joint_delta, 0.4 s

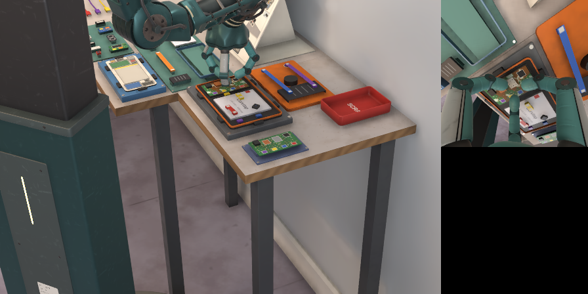R joints 27 10 85 40 -103 83, 414 -94 32, -1 0 -100, -23 -97 0, 27, tips 0 -22 137, 19 11 136, -19 11 136. Torso joints 770. Base. Camera -898 -745 836, 74 38 -56, 44 -90 -4

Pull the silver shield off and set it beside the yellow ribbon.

R490509456495516457501t500500500i500500500m500500500 B500500500
